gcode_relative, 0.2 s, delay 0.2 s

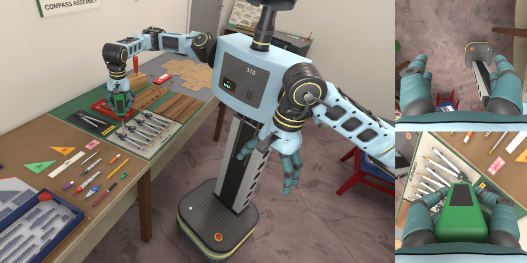R 410 -351 174, 0 0 -100, 83 -56 0, 35, tips 19 -25 130, 19 26 131, -19 24 130, -19 -23 130. L 369 289 332, 0 0 -100, 0 -100 0, 112, tips 19 66 131, 19 -66 131, -19 -66 131, -19 66 131. Base. Camera 786 421 731, -59 -52 -62, -72 68 11

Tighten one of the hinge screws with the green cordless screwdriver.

T1 G91 G1 X0.1 Y-0.6 Z-0.3 A0.0 B0.0 C0.0 S20.5
